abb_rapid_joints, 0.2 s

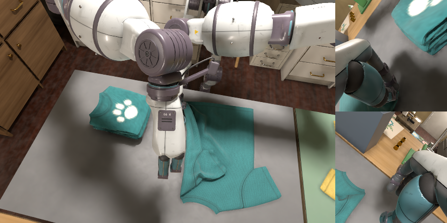R joints 135 31 -87 89 -112 74 -128, 892 -38 193, 0 -1 -100, 99 16 0, 46, tips 21 25 153, 30 91 155, 6 91 154. L joints 140 20 -107 120 60 -90 91, 643 -51 37, 0 27 -96, -99 10 3, 0, tips 20 -49 154, 30 -63 155, 4 -59 154. Torso joints 279. Base. Camera 1061 -14 694, -49 -10 -87, -19 98 0
T_ROB_R: MoveAbsJ [134.6,31.4,-86.6,89.3,-111.6,74.2,-128.4], vmax, fine, tool0;
T_ROB_R: g_MoveTo 45.8;
T_ROB_R: Set_thumb [21.3,24.8,153.5];
T_ROB_R: Set_index [29.8,90.9,154.7];
T_ROB_R: Set_middle [5.7,91.2,154.2];
T_ROB_L: MoveAbsJ [139.6,20.4,-106.7,120.4,60.1,-89.9,91.4], vmax, fine, tool0;
T_ROB_L: g_MoveTo 0.0;
T_ROB_L: Set_thumb [20.4,-48.8,153.6];
T_ROB_L: Set_index [30.3,-62.7,155.0];
T_ROB_L: Set_middle [4.1,-59.5,153.9];
Set_torso [279.5];
Set_base [0.0,0.0,0.0];

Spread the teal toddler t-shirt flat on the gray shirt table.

T_ROB_R: MoveAbsJ [134.5,31.4,-86.7,89.2,-111.6,74.1,-128.5], vmax, fine, tool0;
T_ROB_R: g_MoveTo 46.1;
T_ROB_R: Set_thumb [21.5,24.9,153.4];
T_ROB_R: Set_index [29.8,90.8,154.7];
T_ROB_R: Set_middle [5.8,90.6,154.1];
T_ROB_L: MoveAbsJ [139.2,20.6,-106.8,120.4,59.7,-89.2,91.7], vmax, fine, tool0;
T_ROB_L: Set_thumb [25.7,-85.0,137.2];
T_ROB_L: Set_index [28.2,-38.1,143.4];
T_ROB_L: Set_middle [6.8,-49.3,148.1];
Set_base [-0.1,0.1,0.0];
